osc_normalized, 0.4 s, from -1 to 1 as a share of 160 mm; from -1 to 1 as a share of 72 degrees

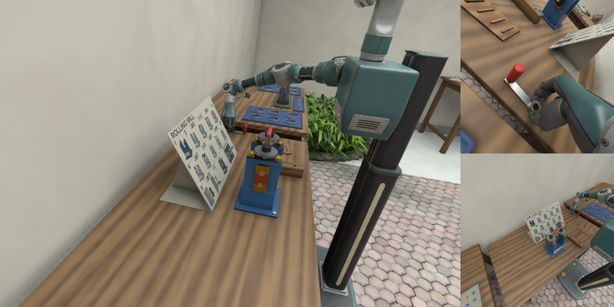R 547 -383 778, -1 0 -100, -24 97 0, 18, tips 15 31 124, 24 64 125, 6 64 125, -10 40 64, -21 39 57. Base. Camera 306 910 1362, 15 -86 -49, -97 -22 8

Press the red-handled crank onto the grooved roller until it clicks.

[-0.002, 0.000, 0.089, 0.000, 0.000, 0.000, 0.93, 0.000, 0.000, 0.000, -0.006, -0.007, -0.003, -0.003, -0.007, -0.003, 0.000, 0.000, -0.016, 0.004, 0.004, -0.015, 0.000, 0.000, 0.000]
